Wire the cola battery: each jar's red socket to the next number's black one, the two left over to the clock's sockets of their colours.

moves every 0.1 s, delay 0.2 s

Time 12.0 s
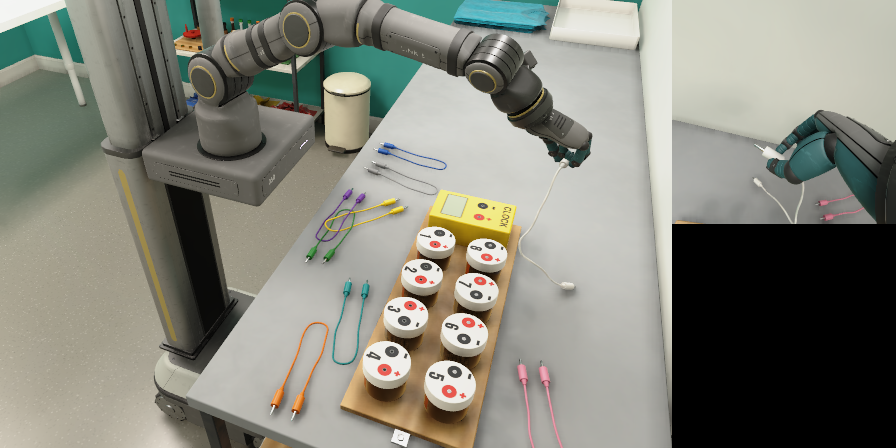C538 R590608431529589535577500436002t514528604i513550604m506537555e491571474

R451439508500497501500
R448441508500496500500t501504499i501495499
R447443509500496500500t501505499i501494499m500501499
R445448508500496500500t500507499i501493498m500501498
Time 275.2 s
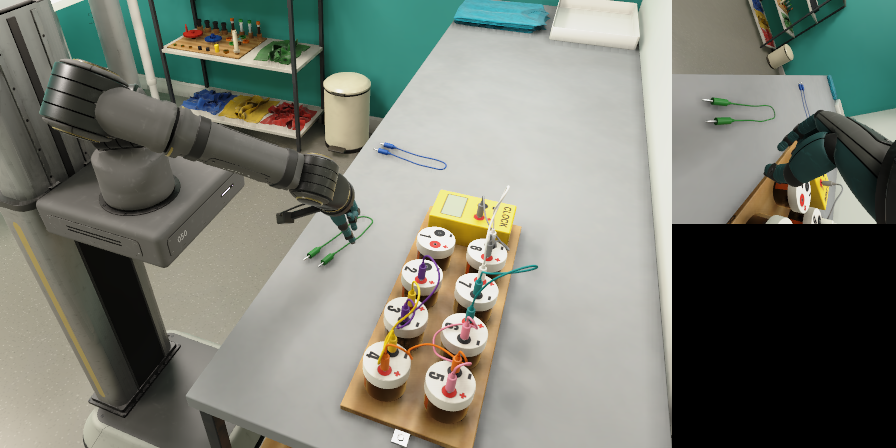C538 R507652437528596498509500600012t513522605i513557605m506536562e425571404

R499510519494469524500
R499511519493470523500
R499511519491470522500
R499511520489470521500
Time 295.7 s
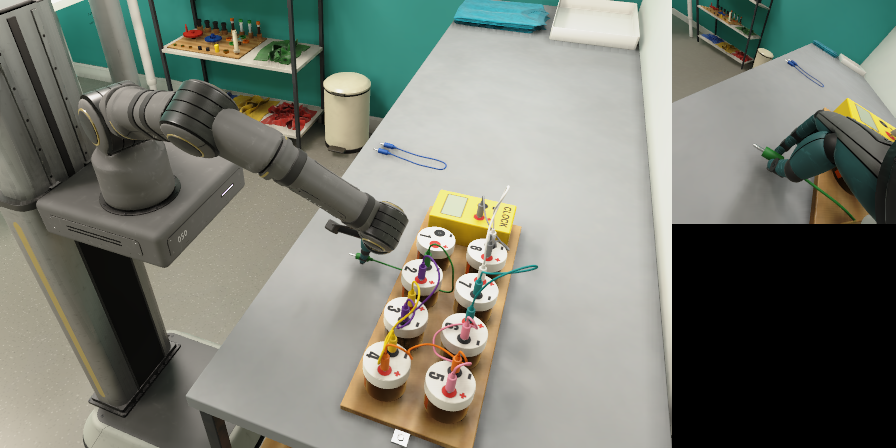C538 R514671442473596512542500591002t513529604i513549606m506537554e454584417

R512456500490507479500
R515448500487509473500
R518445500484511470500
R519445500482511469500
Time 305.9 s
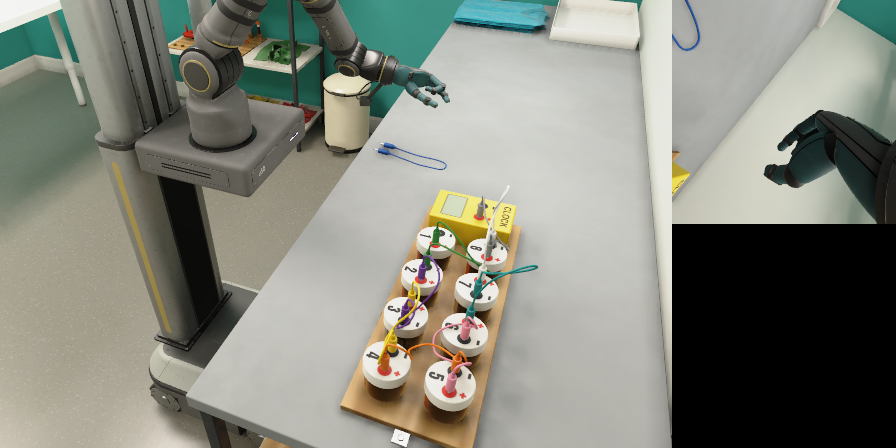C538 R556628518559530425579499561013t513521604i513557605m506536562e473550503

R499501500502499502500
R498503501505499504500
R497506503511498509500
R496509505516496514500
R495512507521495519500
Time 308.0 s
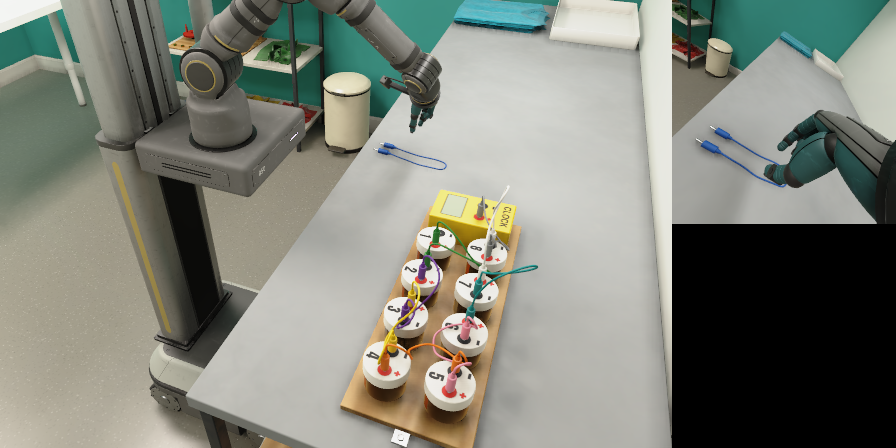C538 R548651534478596516560500580013t513521604i513557605m506536562e482557502

R495523510519494530500
R494528511516494526500
R494532511513495522500
R494533510509496516500
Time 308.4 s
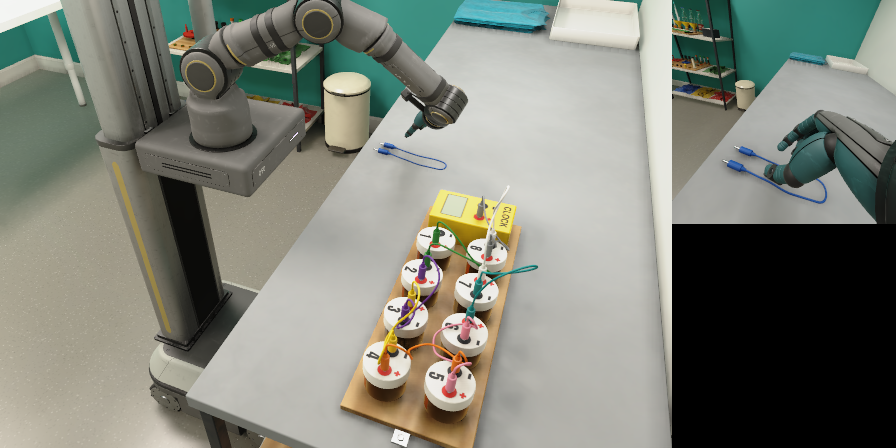C538 R546657538447578533553500585013t513521604i513557605m506536562e494574499

R495531508506498511500
R496523505
R497513503502500503500
hold
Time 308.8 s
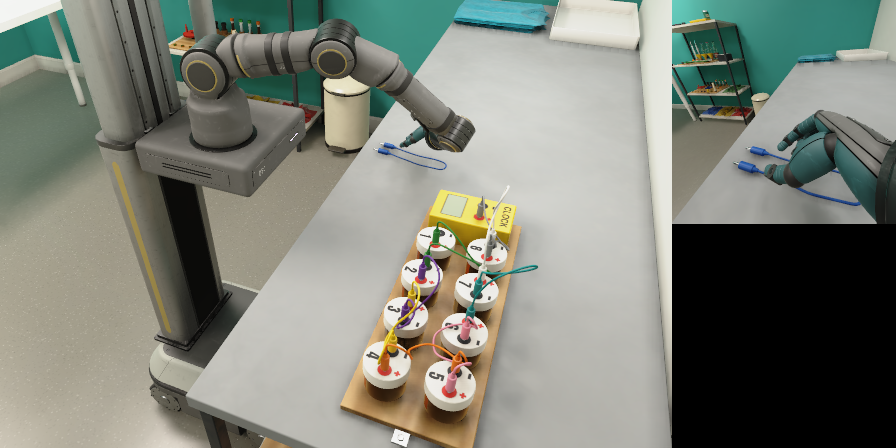C538 R544666541433564538550500587013t513521604i513557605m506536562e500591499

hold
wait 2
R495502502
R489505506
R479510511500499500500
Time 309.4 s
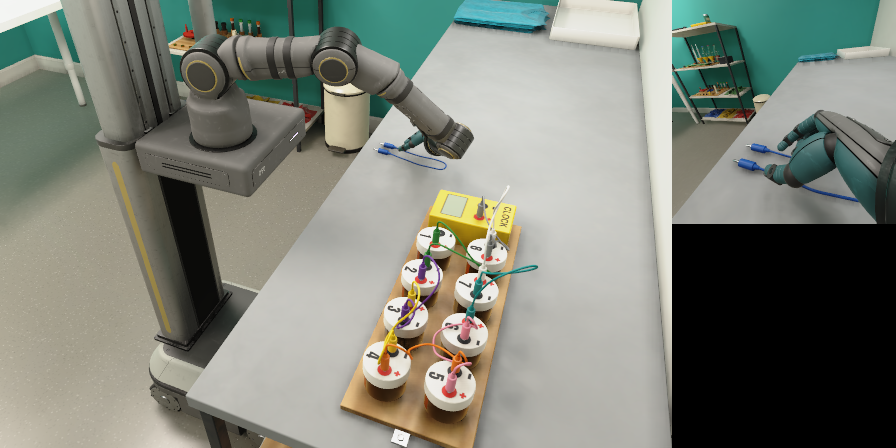C538 R543669542432563539550500587013t513521604i513557605m506536562e501595499

R473513515
R473516514
R478518511500499500500
R485518507
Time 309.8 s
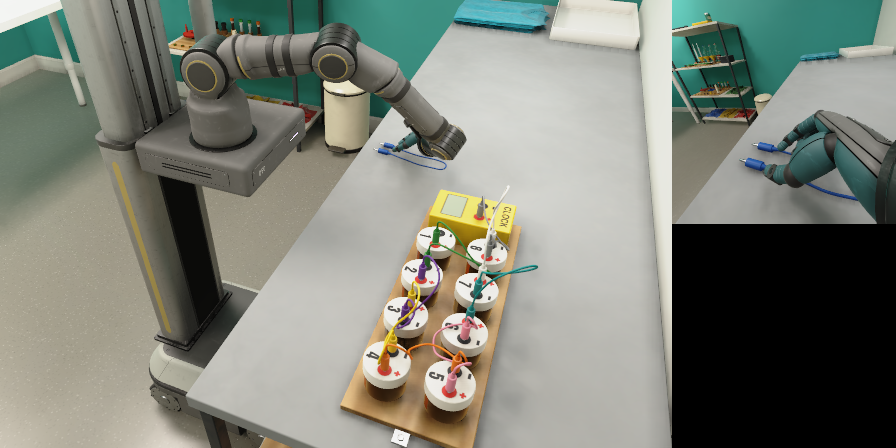C538 R539671545432563538549500587013t513521604i513557605m506536562e500592499

R491516505
R495512503
R497506501
hold
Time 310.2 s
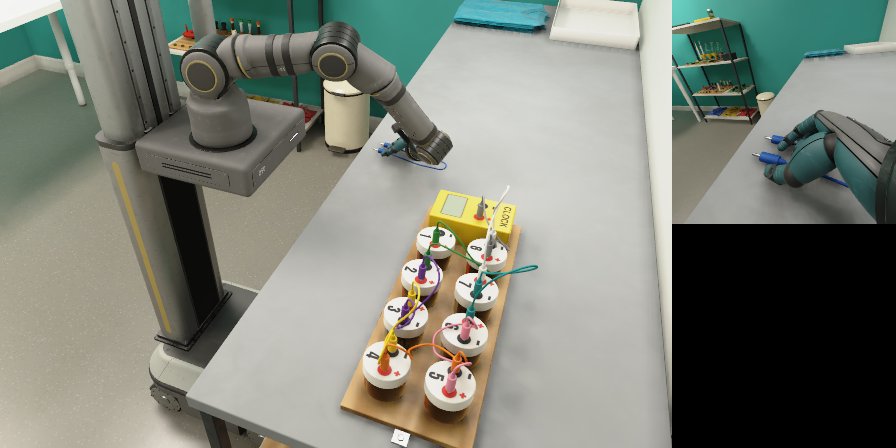C538 R533677548432563538549500587013t513521604i513557605m506536562e500593499

hold
Rt498501500
Ri499501500
hold
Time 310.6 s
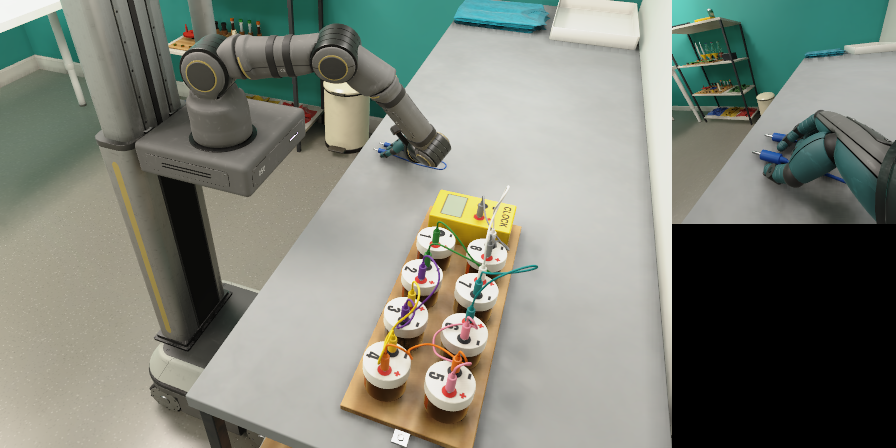C538 R533677548432563538549500587012t514521604i513557605m506536562e501593499

Rt498503500i499498500
Rt498505500i499496500
hold
Rt499505500i500495500
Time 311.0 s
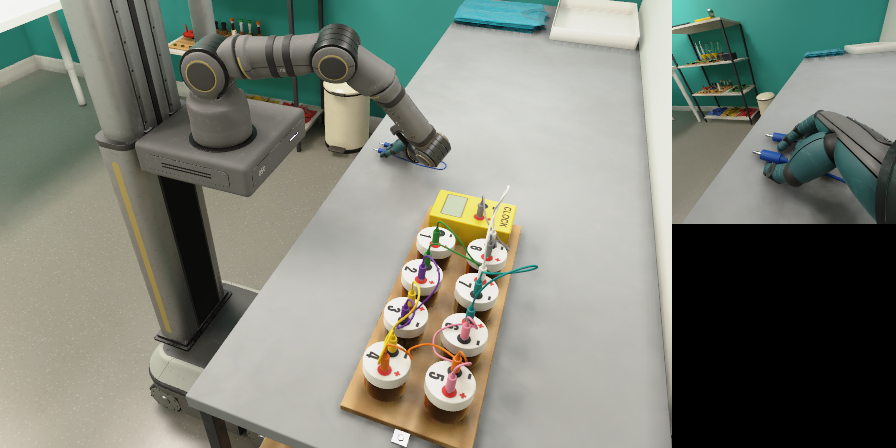C538 R533677548432563538549500587012t514522605i513557605m506536562e500593499

Rt499505500i500495500
Rt499505500i500494500
Rt498505500i500494500
Rt498506499i500493499
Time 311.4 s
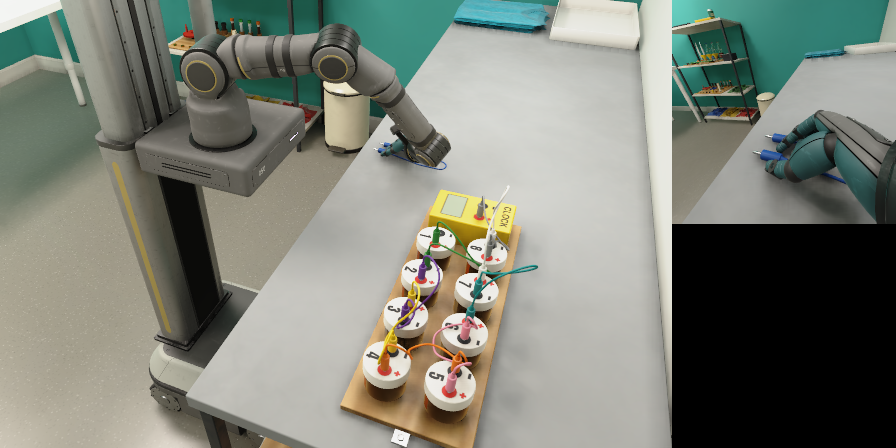C538 R533677548432563538549500587005t514527605i513554606m506536562e500593499

Rt499504498i500494498
Rt499509497i501489496m500501498
Rt500514495i502484494m500500497
Rt500515494i502483493
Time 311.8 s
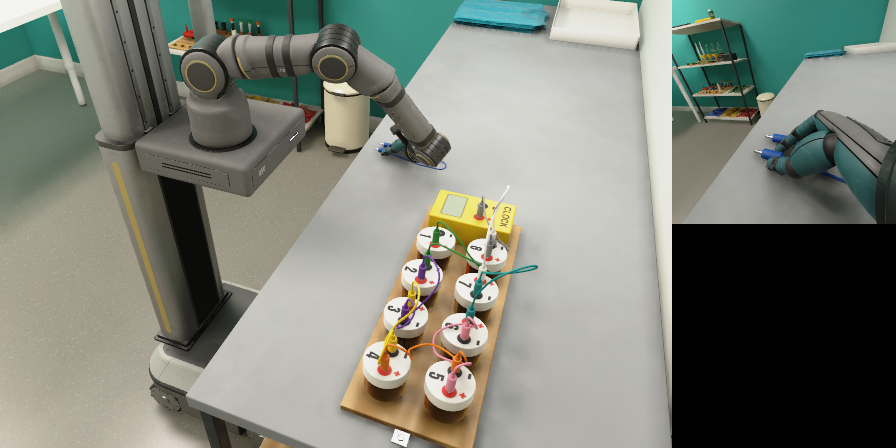C538 R533677548432563538549500587001t514530605i513552606m506536562e500593499

Rt500515494i502484494m500500497
hold
Rm500500497
hold
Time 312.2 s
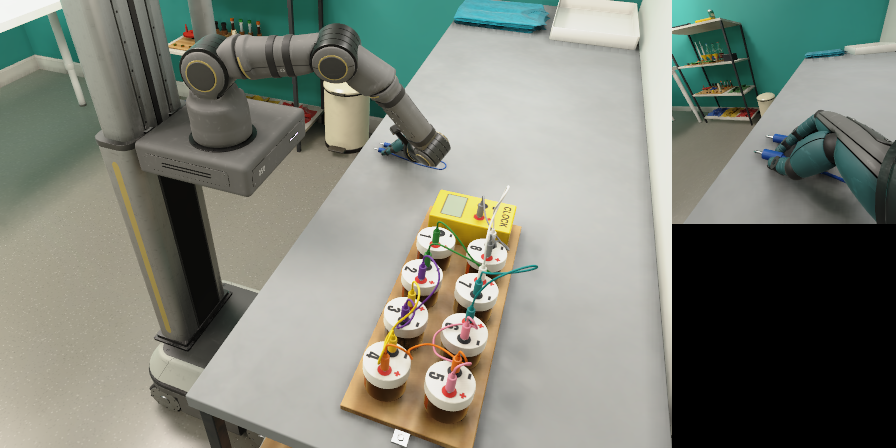C538 R532677549432562538549500587000t514531604i513550605m506537559e500593499

hold
R499500498499500499500m500500497
R499496497499501499500
R500489496498502497500
R502479493497505496500
R506469487495509492500t501510497i502488496m500501499
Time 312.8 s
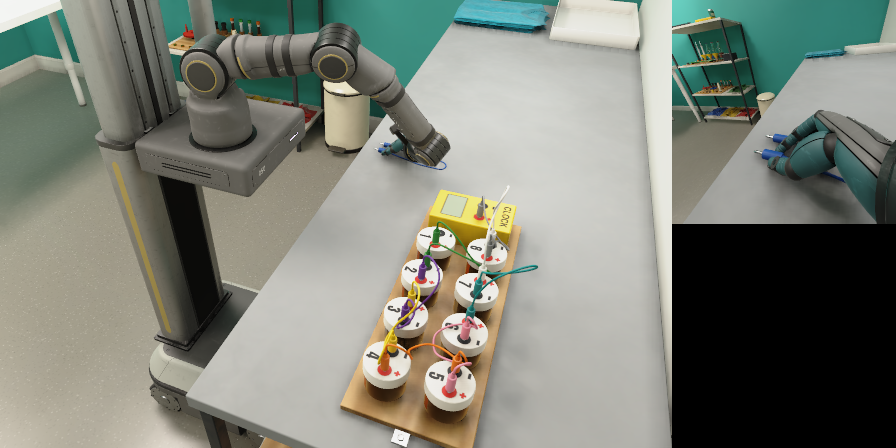C538 R532677548432563538549500587000t513531604i513551606m506537555e500593499

R509462479492513488500t500506498i501492498
R514457469489518484500e470437490
R518454462485521482500t501507498
R520453457483524480500t501509497i501491497
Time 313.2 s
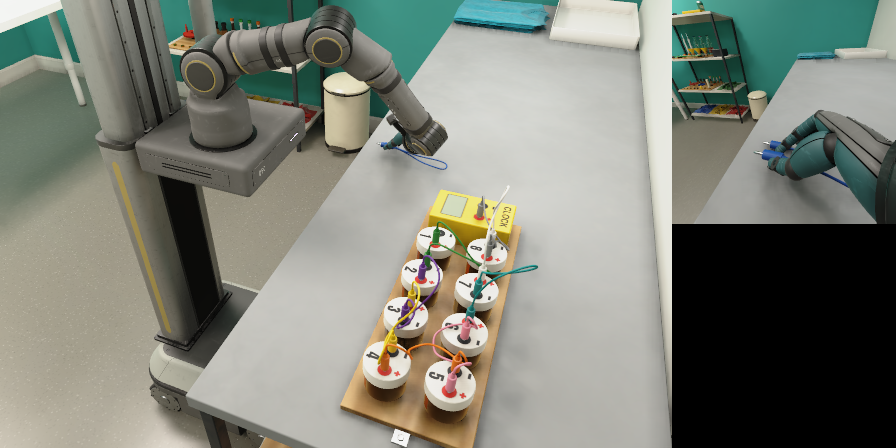C538 R534670546440569540555500583001t513530604i513551606m506537553e497582497

R521453455481525480500t502511496i502489496
R522454454479526481500t502512496i502488496
R522454454477526483500t502514495i503487495
R523456454476526485500t502515495i503485495
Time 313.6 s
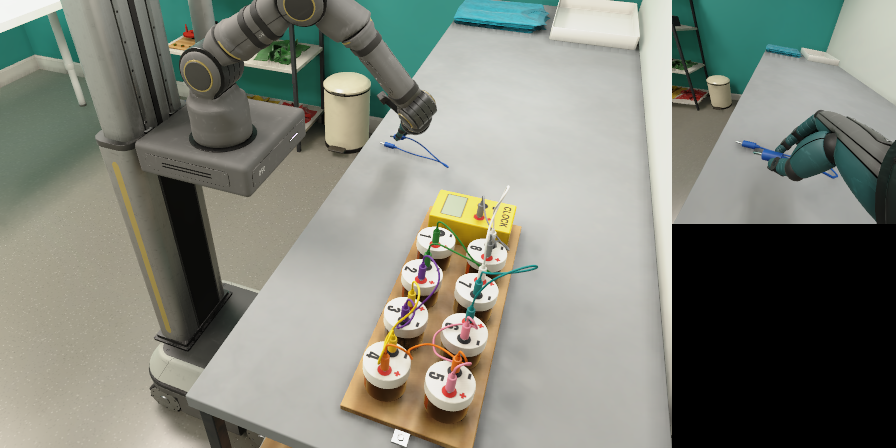C538 R540657534464585538573500568001t513530604i513550606m506538553e485562495

R524459454475526486500t501516494i502485494
R525466454474526488500t501511496i500489496m500500499
R526474454473526489500t501509497i500490496
R527483454473526491500t502511496i502489496
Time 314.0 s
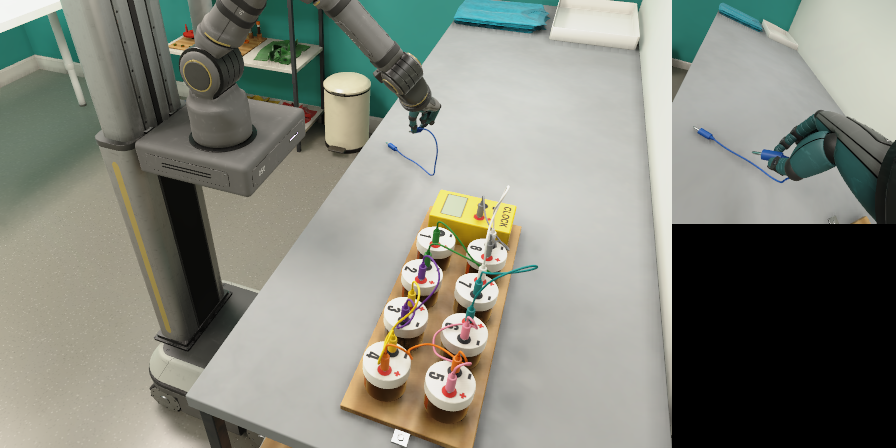C538 R548644519488597522589501545001t513531604i514550606m506538553e471549500

R528491453472526492500t502513496i502488496
R529496453472526494500t502514495i502486495
R530499453471526496500t502516494i502485494
R531501453471525498500i503484494
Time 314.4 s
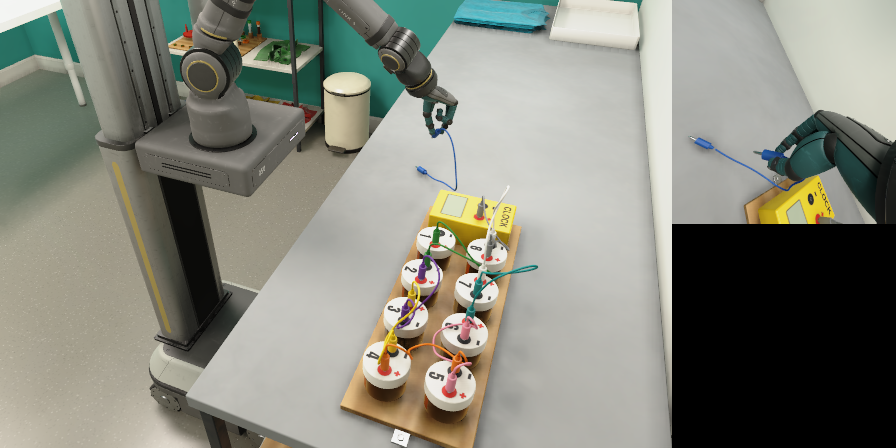C538 R555638504499600495598502519001t513530604i513550605m506538552e467546508

R532502452471525499500
R533506452471523501500
R532512454473522502500
R529519458476519504500
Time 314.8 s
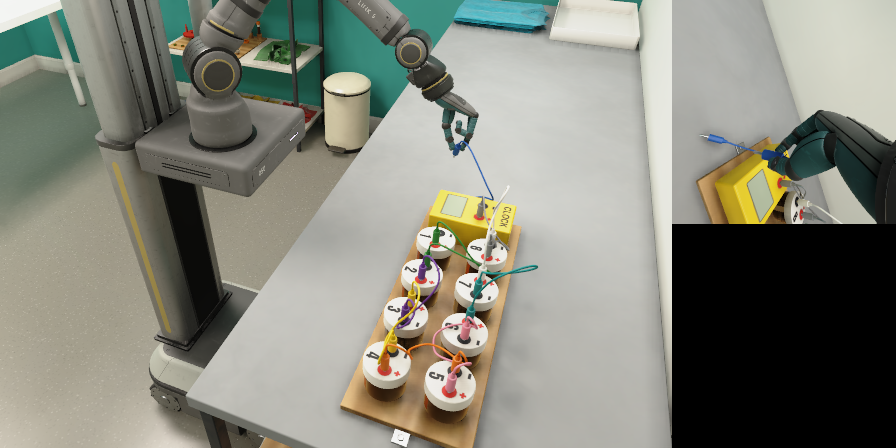C538 R564639488495595468600502491001t513531604i514550605m506538552e476553526

R525525463480516504500
R518528471485512504500
R513526479489509503500
R507519487
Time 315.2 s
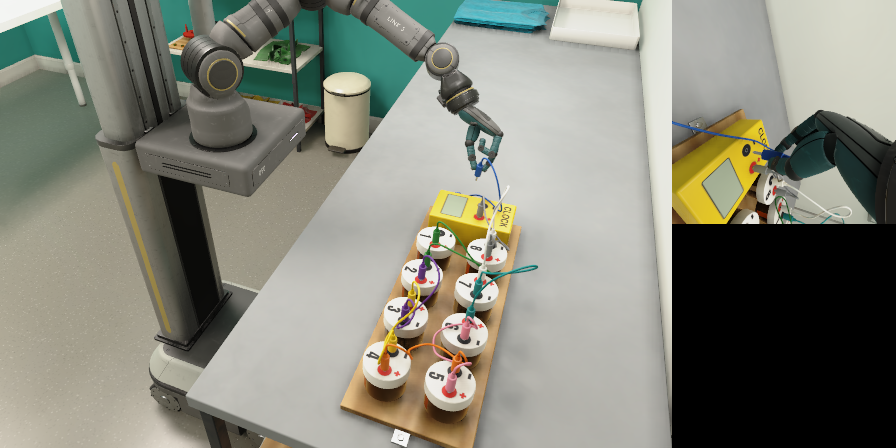C538 R572642474483584448595500470001t513531604i514550606m506538552e489574537

Rt502511496i501489496
Rt502507498i500493498
Rm500500501
hold
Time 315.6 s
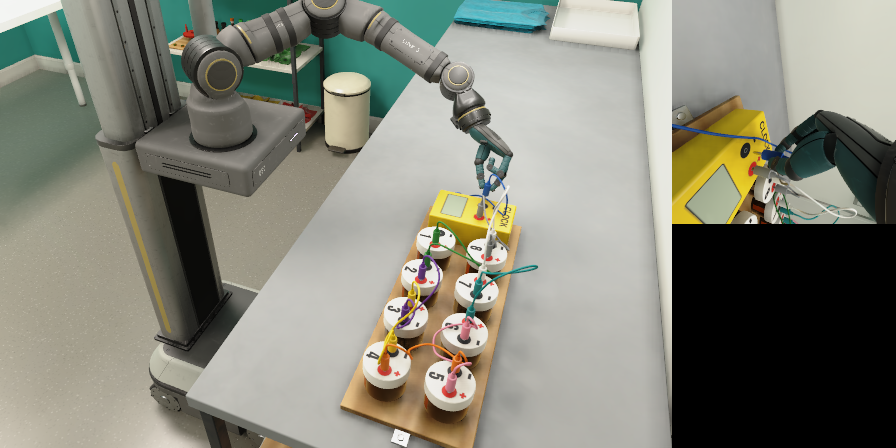C538 R575649469476578442593500462001t513531604i514550606m506538552e495586537

hold
hold
R499501500501500502500
R498502501503500503500
R498504501
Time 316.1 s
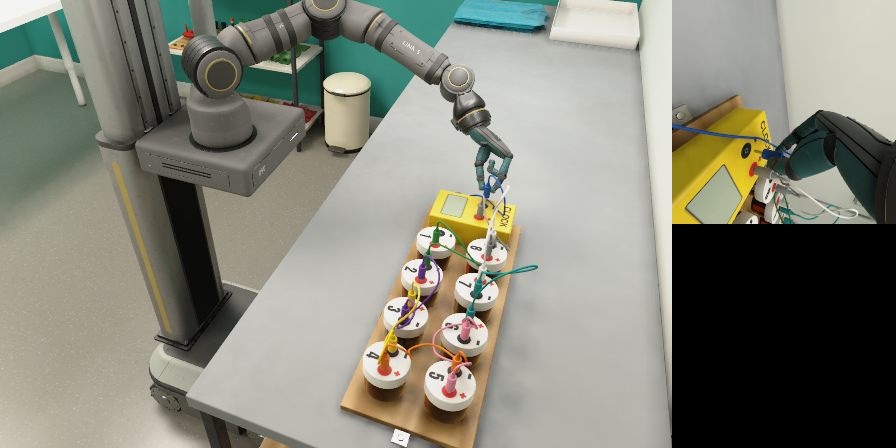C538 R575649469476578442593500462001t514530604i513551606m506537553e495586537

R499505500
R500506500
R500507499
R500506499
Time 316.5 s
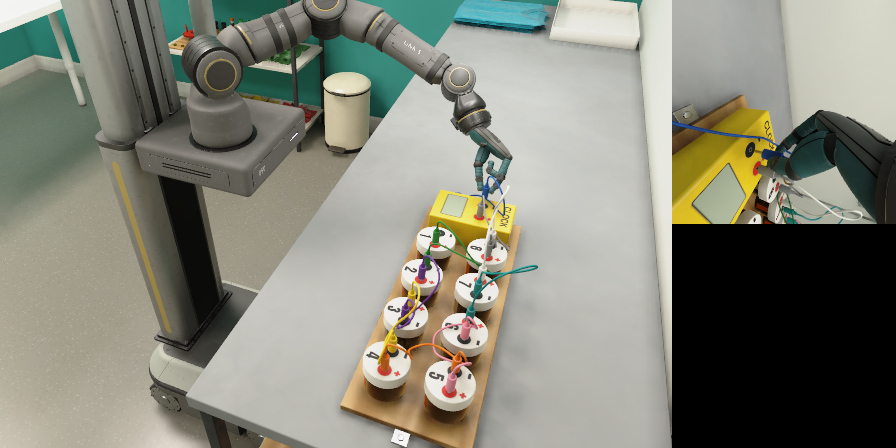C538 R575650469474579444593503462001t514530604i513551606m506537553e495585536

hold
hold
hold
hold
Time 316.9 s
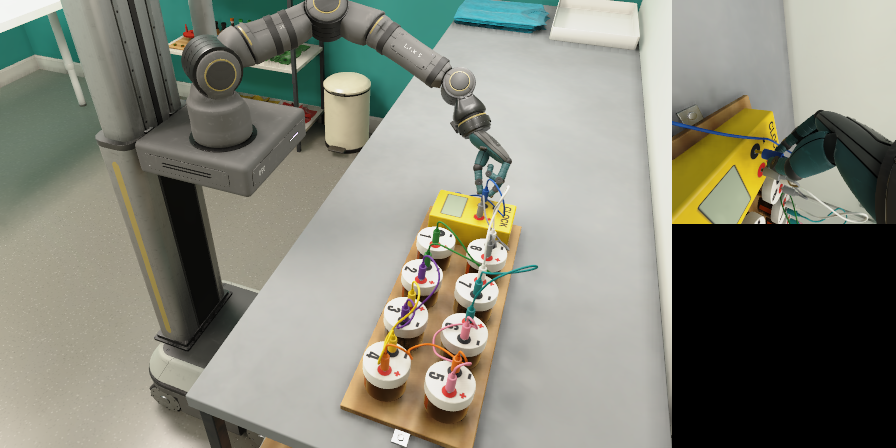C538 R575652469474579444593503462001t515530604i513551606m506537553e496587536

Rt500511496i502488496
R499501499t500512496i502487496
R499504499
R499508500
R499509500
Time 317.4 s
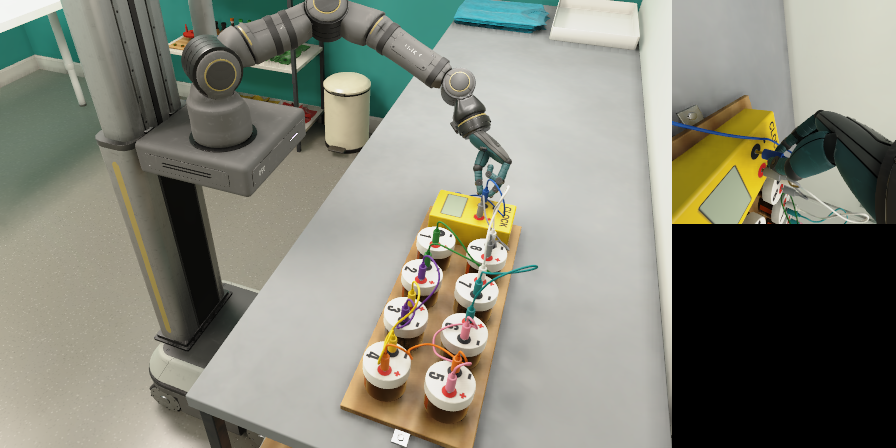C538 R575652469474579444593503462001t514530604i513551606m506537553e496587536

R499509500t502514495i503485494
R499508499t502517494i503482493
Rt503519492i504480491m500500499
Rt503522491i504478490
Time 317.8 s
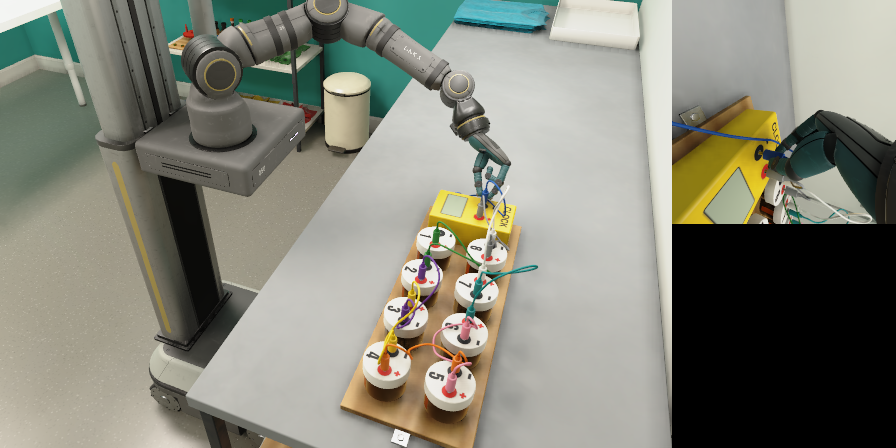C538 R575654469475579444593503462001t513531604i513550606m506537553e496588536

Rt504524489i505476488
Rt504525488i505475488
hold
Rt503519492i504481492
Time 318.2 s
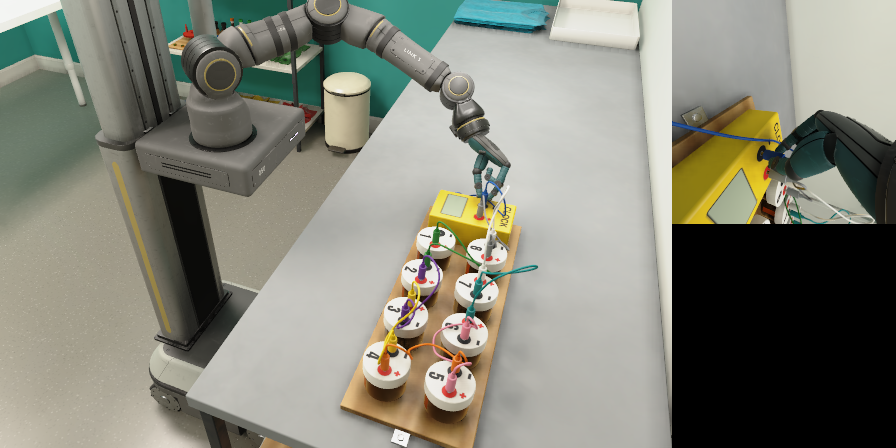C538 R575655469475579444593503462000t513531604i513550605m506538552e496588536

Rt501506498i501493498
Rt500499500i500501500
Rt500499500
Rt500498500i500501500
Rt500498500i500501500
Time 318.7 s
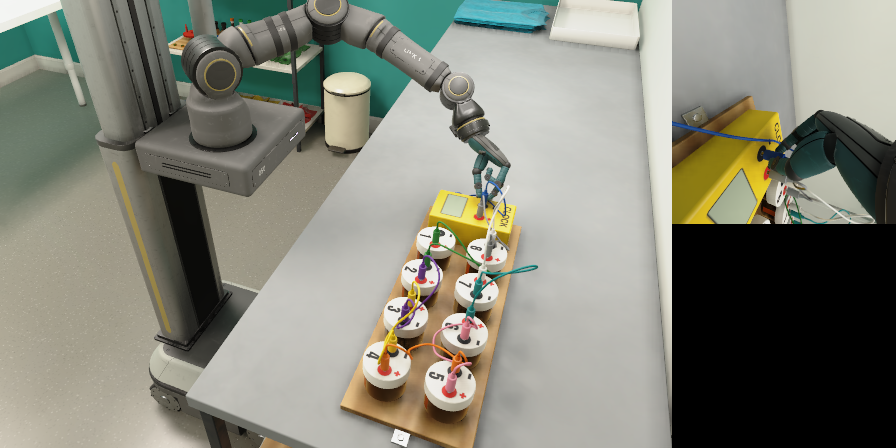C538 R575655469475579444593503462002t513530604i513551606m506537552e496588536

Rt500494500i500505499m500500502
Rt500493500i500506499m500500503
Ri500504500m500500505
Rt500497500m499500505
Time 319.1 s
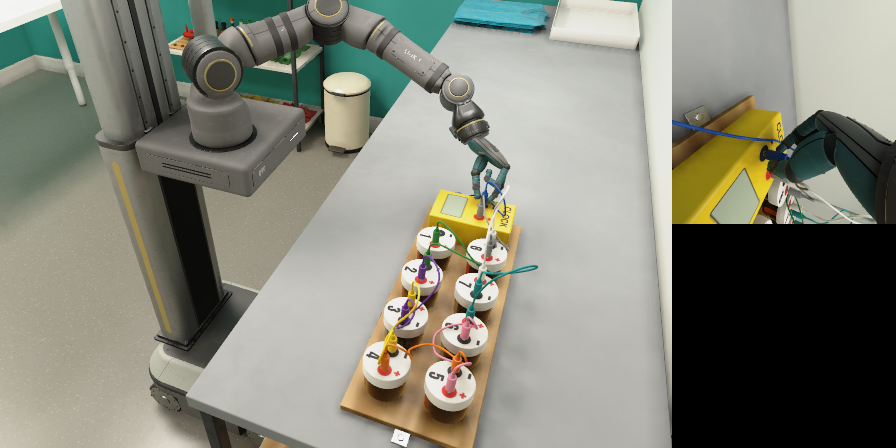C538 R575656469474579444593503462006t513527604i513554606m506537553e496588536

R500499500m499500505
R500497501i500499500m500499504e500503503
R501494503m500499503
R503489507501500500500m500500502
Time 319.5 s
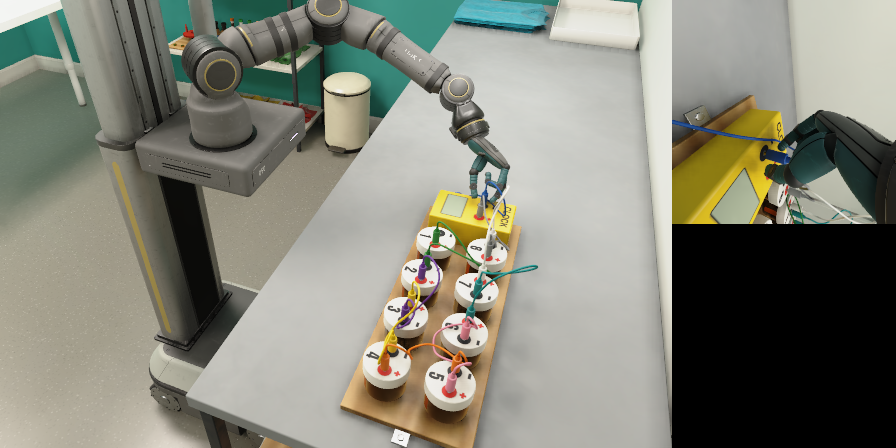C538 R575656469474579444593503462013t512522604i513558606m505537559e496588536

R505482512502499499500m500500502
R505477517505496498500
R504475519508493497500
R501477519514489496500
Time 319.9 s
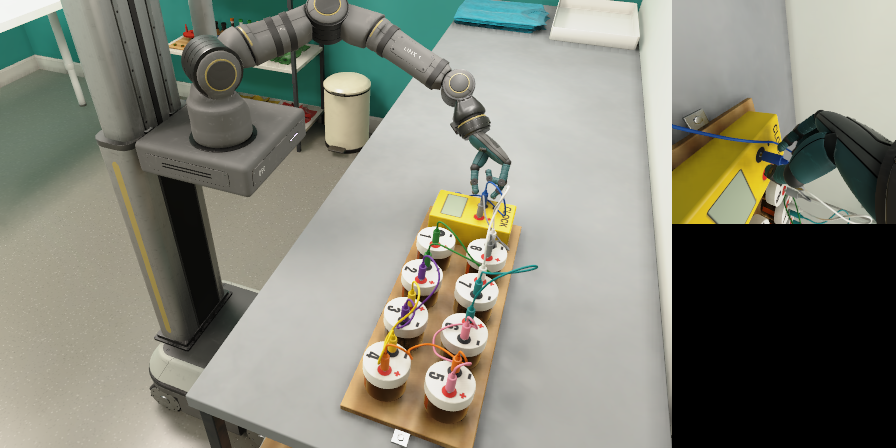C538 R576653471475579444593503462013t512521604i513557606m505536562e495588537

R499481517519485495500
R495486516524482494500
R493491515527480495500
R493494514528479495500
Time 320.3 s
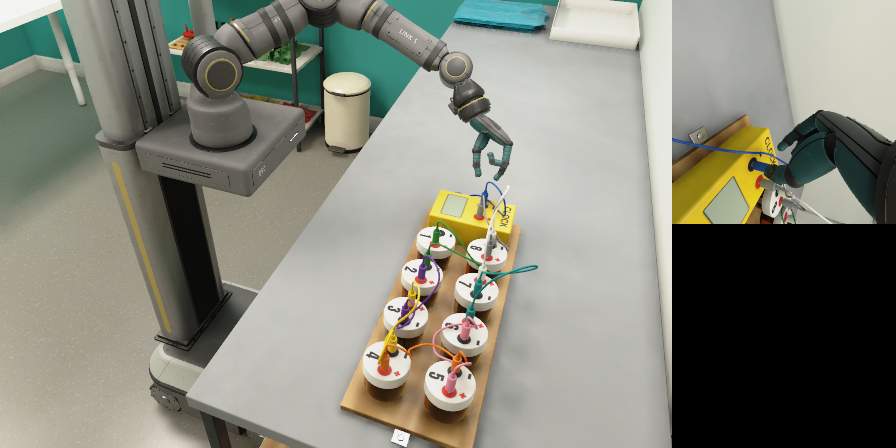C538 R577646477482586452596504472013t512521604i513557605m505536563e492577535

R494496513529478497500
R495499512529477498500
R495503512529477499500
R496508511530477501500
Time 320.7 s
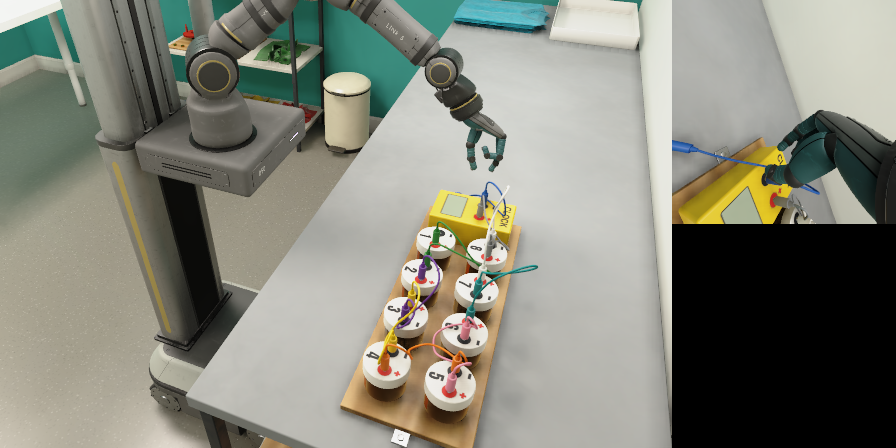C538 R575646483495597475600504493013t512521604i513557605m505536563e487561517

R497514510530478503500
R497519509530479505500
R497524509528480506500
R497528509524482506500
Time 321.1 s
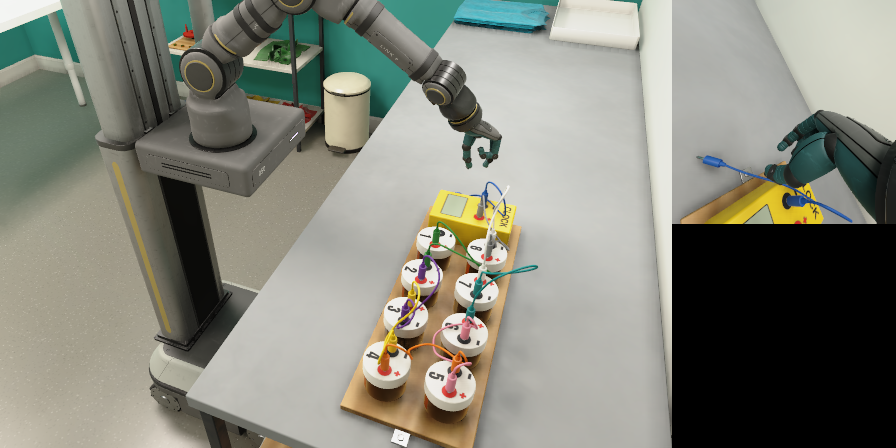C538 R574648487497600504598503518013t512521604i513557605m505536563e484562495

R497532508520485506500
R497533507514489505500
R497531506510493504500
R497522504
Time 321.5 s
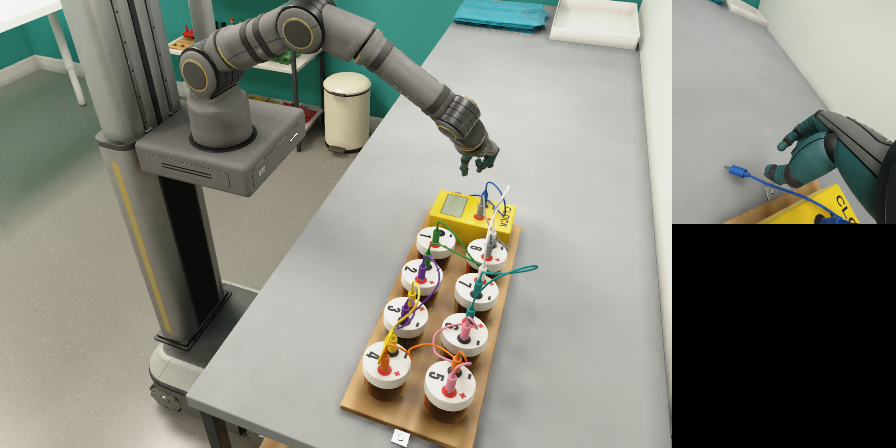C538 R573655491488595528593501538013t512521604i513557605m505536563e489575484

hold
hold
hold
hold
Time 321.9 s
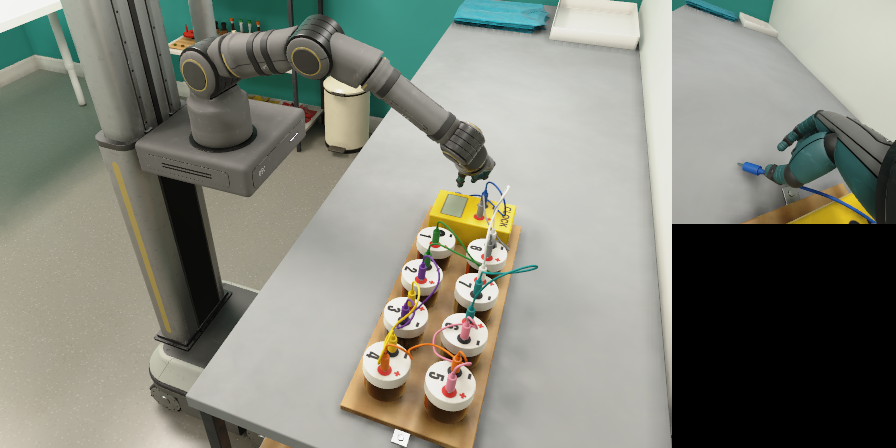C538 R572663493483592535590500543013t512521604i513557605m505536563e492584482

R497506503499500499500
R495513506498500499500
R492521509497499498500
R491526509497499498500
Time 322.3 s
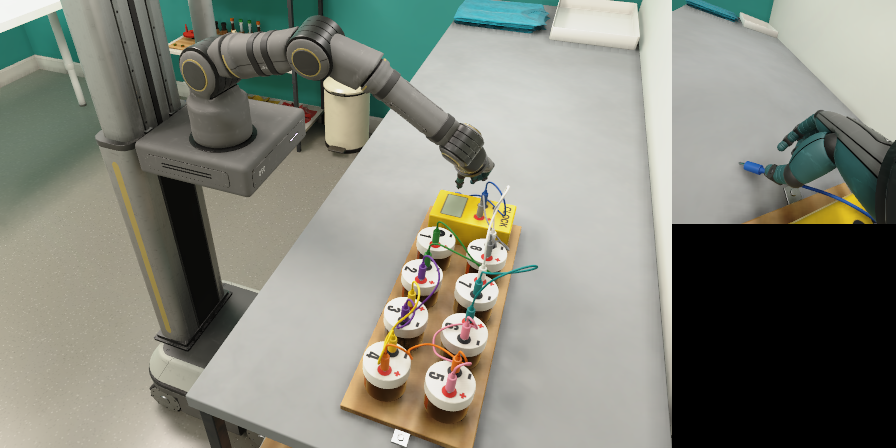C538 R572664493483592535590500543013t512521604i513557605m505536563e492584482

R493525507
R495522504
R498514502499500500500
R499508501
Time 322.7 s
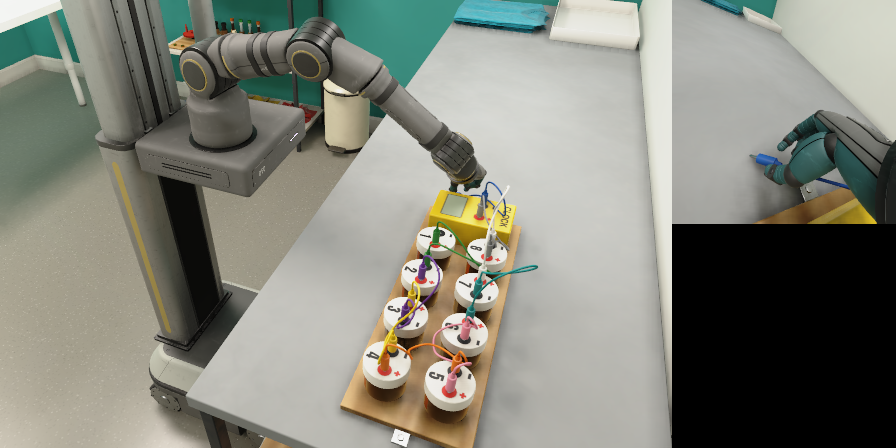C538 R570672496485593532590500544013t512521604i513557605m505536563e492584481

hold
hold
hold
hold
